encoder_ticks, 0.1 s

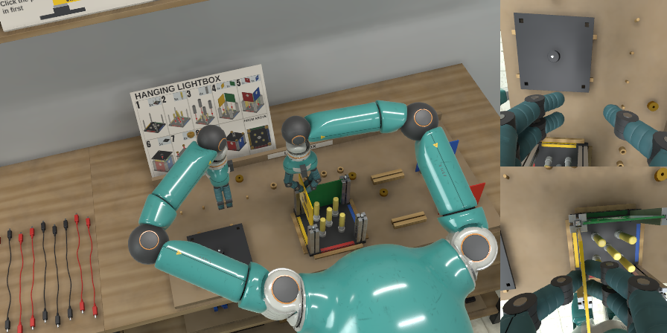R joints 149 31 -85 85 -58 92 -4, 416 83 213, -1 -7 -100, -2 -100 7, 0, tips 0 -8 145, 12 7 147, -12 8 146. L joints 135 93 -84 109 -67 100 48, 454 304 207, 0 0 -100, 100 1 0, 40, tips 0 29 146, 12 -28 146, -12 -28 147. Torso joints 362. Base. Camera -558 350 1549, 63 -8 -77, -22 -97 -8
3742,2398,1078,3017,1384,3098,2000,0,0,-8,145,12,7,147,-12,8,146,3590,3101,1093,3291,1291,3180,2593,40,0,29,146,12,-28,146,-12,-28,147,362,0,0,2048

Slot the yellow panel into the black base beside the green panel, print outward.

3722,2396,1052,3050,1365,3053,2013,0,0,7,138,12,-4,142,-12,-3,141,3590,3102,1093,3291,1291,3181,2593,40,0,29,146,12,-28,146,-12,-28,147,361,0,0,2048
